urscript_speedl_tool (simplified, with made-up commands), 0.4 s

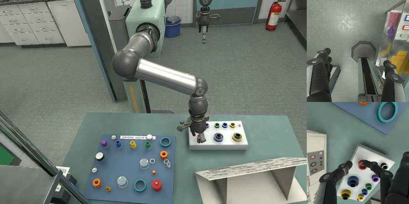R 107 840 569, 0 100 2, -41 -1 91, 26, tips 0 -23 145, 23 103 129, 0 20 146, -23 103 129. L 255 709 1289, 0 100 0, -14 0 -99, 126, tips 0 76 145, 23 -74 147, 0 -74 147, -23 -74 147. Base. Camera 945, -9 71 70, 99 12 0

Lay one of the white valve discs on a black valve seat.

right: speedl(in_tool([0.225, 0.101, 0.013, -0.01, -0.01, 0.27]), a=5)
right: rq_move(204)
right: set_thumb([0.000, 0.000, 0.000])
right: set_index([0.000, 0.000, 0.000])
right: set_middle([0.000, 0.000, 0.000])
right: set_ring([0.000, 0.000, 0.000])
left: speedl(in_tool([0.000, 0.000, 0.000, 0.00, 0.00, 0.00]), a=5)
left: rq_move(0)
left: set_thumb([0.000, 0.000, 0.000])
left: set_index([0.000, 0.000, 0.000])
left: set_middle([0.000, 0.000, 0.000])
left: set_ring([0.000, 0.000, 0.000])
set_base([0.000, 0.000, 0.000])
